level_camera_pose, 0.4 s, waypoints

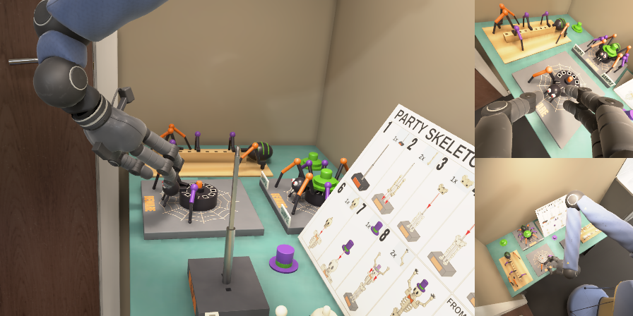R -121 385 855, 48 73 48, 84 -23 -49, 36, tips 0 -30 177, 15 29 178, -15 29 178. Base. Camera 1276, 3 37 93, 100 -8 0
R470596464548573548584477451036t500500500i500500500m500500500 B500500500

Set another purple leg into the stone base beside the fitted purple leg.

R470596463549573547584476451037
